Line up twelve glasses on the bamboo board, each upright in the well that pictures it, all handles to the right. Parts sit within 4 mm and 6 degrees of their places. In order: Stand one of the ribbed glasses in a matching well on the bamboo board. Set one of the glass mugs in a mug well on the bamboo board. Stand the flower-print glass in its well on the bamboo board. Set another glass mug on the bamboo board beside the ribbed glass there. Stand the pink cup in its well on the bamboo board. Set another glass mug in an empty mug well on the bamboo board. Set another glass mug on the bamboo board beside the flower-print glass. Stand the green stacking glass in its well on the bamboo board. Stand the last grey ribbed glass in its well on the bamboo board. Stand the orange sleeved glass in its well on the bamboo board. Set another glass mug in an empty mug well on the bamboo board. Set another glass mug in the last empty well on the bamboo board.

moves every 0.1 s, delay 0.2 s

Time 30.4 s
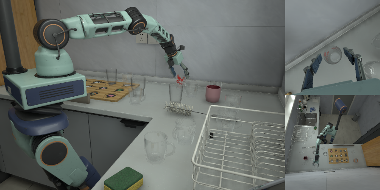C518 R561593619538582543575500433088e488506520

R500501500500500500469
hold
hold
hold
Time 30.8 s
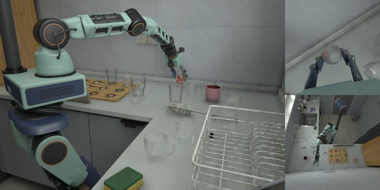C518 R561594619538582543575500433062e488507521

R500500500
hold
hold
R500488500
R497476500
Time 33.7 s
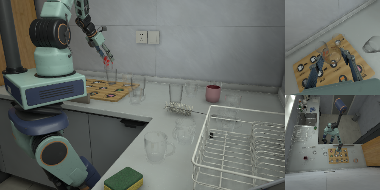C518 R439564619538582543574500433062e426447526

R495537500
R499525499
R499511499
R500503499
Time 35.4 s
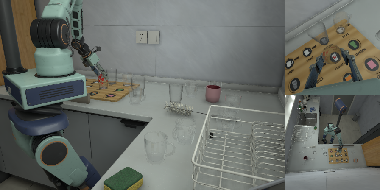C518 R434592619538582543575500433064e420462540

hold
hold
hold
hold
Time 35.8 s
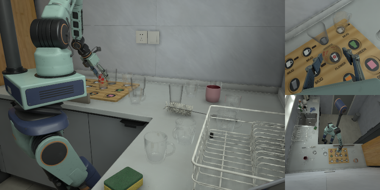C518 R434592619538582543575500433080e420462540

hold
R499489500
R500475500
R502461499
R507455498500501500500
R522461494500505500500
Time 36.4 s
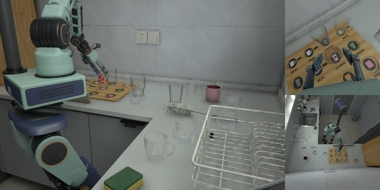C518 R434580619538582543575500433080e421456535

R539473490500509500500
R550486487499512500500
R552494486499513500500
R553498487500513500500
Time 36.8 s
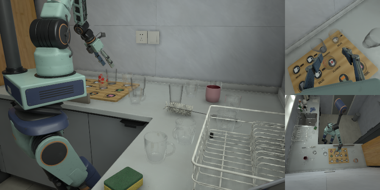C518 R451569614544582537565500424080e427449527

R553500486500513500500e513501498
R554501486500513500500
R554501486500513500520
R553501486500512499500
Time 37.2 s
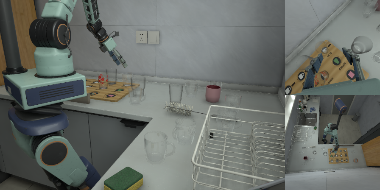C518 R471569609549582529551500414080e434449526

R553501486500512499500
R553501486500513500500
R553501485500513500500
R553500486500512500500
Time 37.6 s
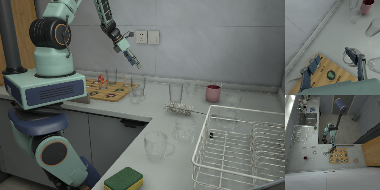C518 R497570601554582518531500405100e443452526

R553500486500513499500
R553501486500513499500e519514503
R553501486500512500500e520515502
R553501486501512500500
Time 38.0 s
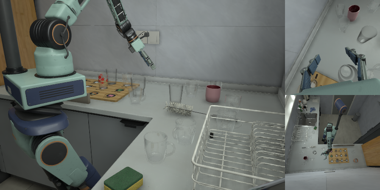C518 R517570596557582508515500401100e452458526

R553503485500513499500
R552506486500512499500
R552509487500512500500
R552510486501512500500
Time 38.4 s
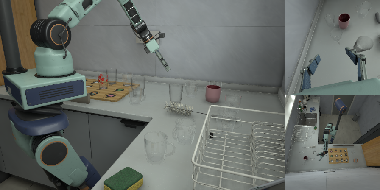C518 R540572590557582497496499400100e463467527

R551511486501512499500
R548513487500511499500
R544515489500510499500
R531516492500507499500
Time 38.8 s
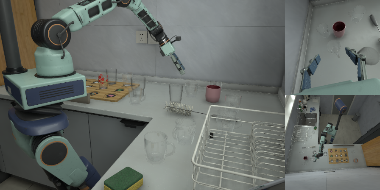C518 R565577582555582486476499403100e475484528

R518514496500504499500
R508508499
hold
R500499501501500499500
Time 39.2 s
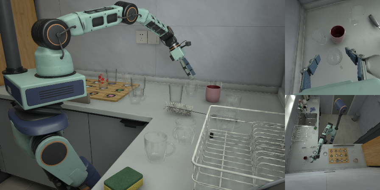C518 R571582581554582483471499404100e479498529

hold
hold
R500510499
R500520499
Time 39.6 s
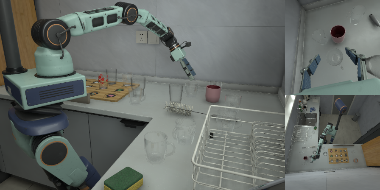C518 R571582581555582483470500404100e479497529

R500528499
R500529500e498517504
R499525500
R500517501500499500460
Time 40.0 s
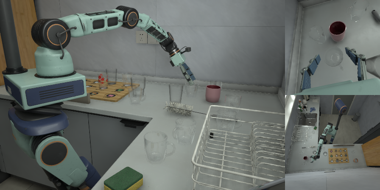C518 R571593580555582483470500404100e479503530

R500508500500499500460
R500503499500500500460
R500499500500500500462
R500500500500500500500
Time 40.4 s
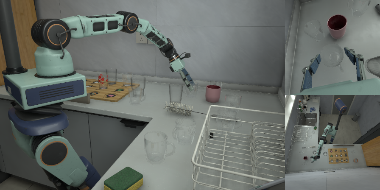C518 R571597580555582483471500404075e479506531

hold
hold
hold
hold
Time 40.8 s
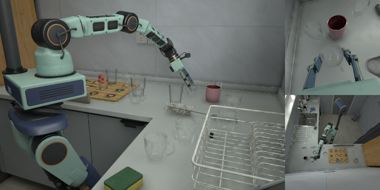C518 R571597580555582483471500404074e479506531

hold
R500488500
R498476501500499499500
R488467507500494498500
R475469513499488497500
R467475517499484496500
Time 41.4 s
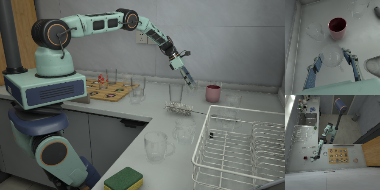C518 R571591581556581484473500404074e478497530

R464483518499482497500e474456502
R464487518499482497500e473463502
R463488519500482497500
R462488519500482497500
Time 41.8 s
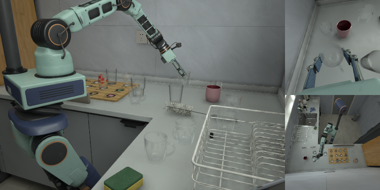C518 R557582588562578499497500400074e467477530

R462488519500481497500
R463487519500481497500
R463488519500482498500
R463489519501482498500
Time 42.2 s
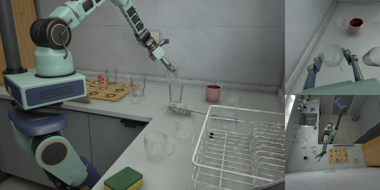C518 R538576598564574520529500404074e456465530

R462490519501481498500e470484502
R462491519501481498500e474486501
R462492518501481499500
R463494517500482499500
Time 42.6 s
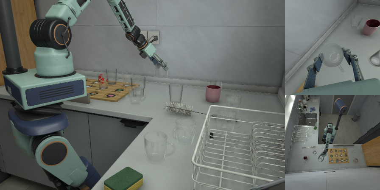C518 R522572607558572538555500416074e445458530

R462494518500481499500
R462494520501480499500
R462494520501480500500
R462493520501480500500
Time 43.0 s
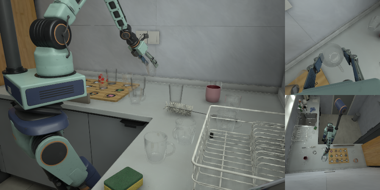C518 R506570614546571553576499435074e449454525

R461493519500480500500
R462494519500481500500
R462494519500481500500
R462495519500481501500
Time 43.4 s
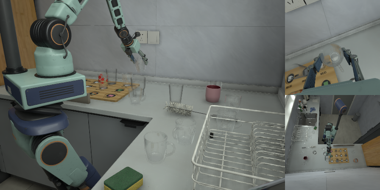C518 R491567622531571563590500457074e454453520

R462494518500481501500
R461494519499480500500
R461494519499481500500
R462496518499481500500
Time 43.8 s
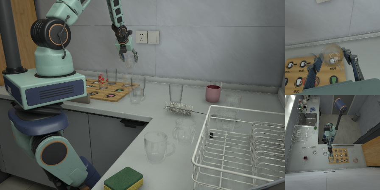C518 R474565630511572569599500484074e458454519

R462496518499481500500
R462496518498481500500
R462496518498481500500
R461496517498481500500
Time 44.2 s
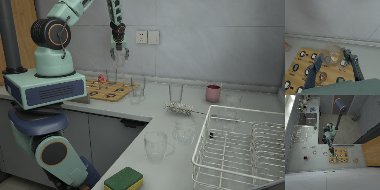C518 R458564638491574567599500513074e459458523

R462496518498481499500
R462497518497481499500
R462497518497481498500e486518522
R463500517498482498500e484521524
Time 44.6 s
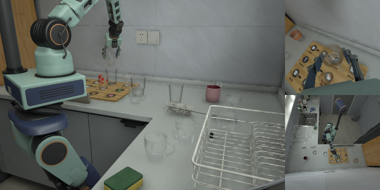C518 R439562647472577557590501544074e456465531

R462504517498482498500
R462512518498482498500
R466520517498483497500
R478533511499489498500
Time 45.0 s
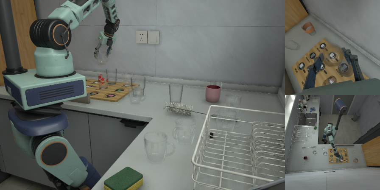C518 R425563654461580545576501564074e449477542

R491542504
R500537501
R502524500
R501511500
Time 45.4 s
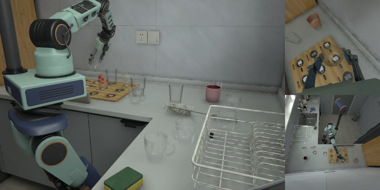C518 R417580658457582538567500574074e446491549

hold
hold
hold
R500499500500499500500
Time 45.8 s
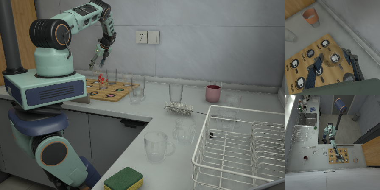C518 R417583658457582539567500574074e446493549

R500501500
R500508499
R500516499
R500521499
